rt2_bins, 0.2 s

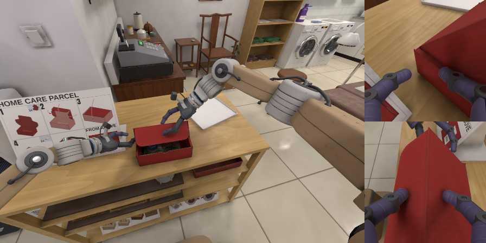R 511 -63 175, 2 74 -67, 100 -5 -3, 46, tips 0 -31 146, 0 31 147. L 573 92 91, 56 -63 -53, -74 -67 1, 36, tips 0 26 146, 0 -26 146. Base. Camera 101 -21 583, 70 -20 -68, -27 -96 0

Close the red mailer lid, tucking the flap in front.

0 127 127 122 126 105 127 169 128 128 128 128 128 128 128 128 128 128 128 128 181 128 128 128 128 128 128 128 128 128
